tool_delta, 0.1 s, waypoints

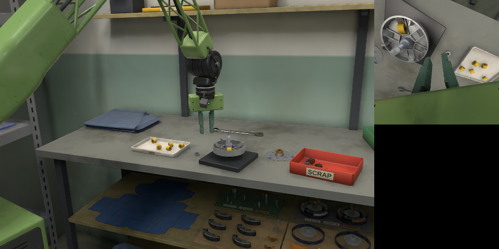R 50 418 1232, 0 100 -1, -99 0 -15, 23. Base. Camera 511, -1 30 96, 100 4 0

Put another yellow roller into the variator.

R444547514500500480500 B500500500
